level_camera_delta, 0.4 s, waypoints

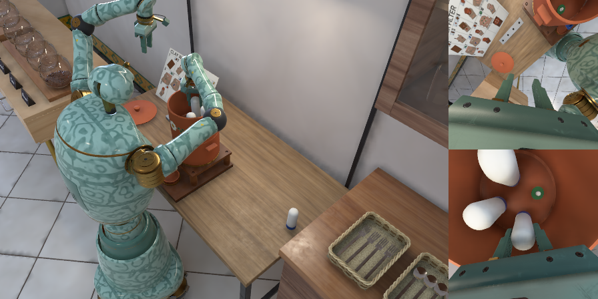R -142 1076 1332, 0 100 0, -99 0 16, 41. L -344 859 1451, -12 99 4, -32 0 -95, 39. Base. Camera 1429, -1 72 70, 100 1 0

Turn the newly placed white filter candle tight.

R499499500501502500510 L500500500 B500500500
